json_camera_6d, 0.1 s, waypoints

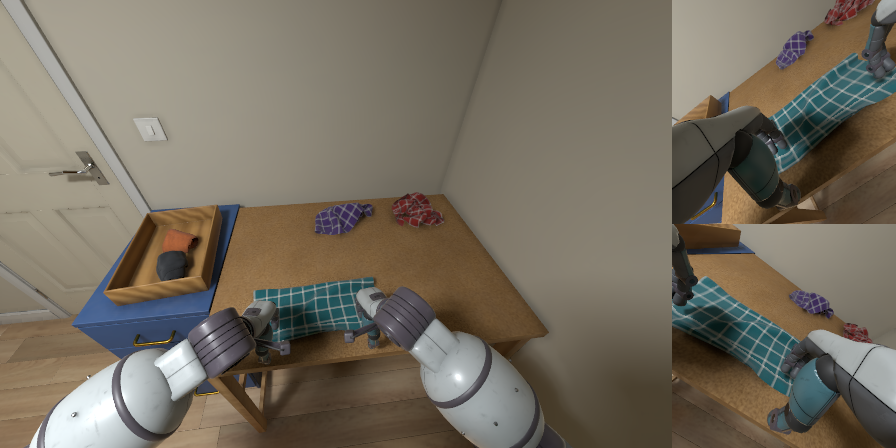R 85 273 675, 1 79 62, -16 -61 78, 67, tips 22 14 153, 30 101 155, 6 101 154. L -172 298 648, 0 79 61, 5 61 -79, 66, tips 22 -14 153, 30 -101 155, 6 -101 154. Base. Head -6 41. Camera 1507, 0 -75 -66
{"right": {"position": [0.085, 0.273, 0.675], "rotation": [-0.988, 0.106, -0.116, -0.156, -0.607, 0.779], "gripper": 0.067, "thumb": [0.022, 0.014, 0.153], "index": [0.030, 0.101, 0.155], "middle": [0.006, 0.101, 0.154]}, "left": {"position": [-0.172, 0.298, 0.648], "rotation": [0.999, -0.036, 0.040, 0.054, 0.613, -0.789], "gripper": 0.066, "thumb": [0.022, -0.014, 0.153], "index": [0.030, -0.101, 0.155], "middle": [0.006, -0.101, 0.154]}, "base": [0.000, 0.000, 0.000], "head": [-0.101, 0.720]}

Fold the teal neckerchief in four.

{"right": {"position": [0.077, 0.248, 0.699], "rotation": [-0.988, 0.101, -0.120, -0.157, -0.635, 0.756], "gripper": 0.056, "thumb": [0.022, 0.019, 0.153], "index": [0.030, 0.094, 0.155], "middle": [0.006, 0.095, 0.154]}, "left": {"position": [-0.173, 0.271, 0.675], "rotation": [0.999, -0.037, 0.039, 0.054, 0.641, -0.766], "gripper": 0.056, "thumb": [0.022, -0.019, 0.153], "index": [0.030, -0.094, 0.155], "middle": [0.006, -0.094, 0.154]}, "base": [0.000, 0.000, 0.000], "head": [-0.114, 0.722]}
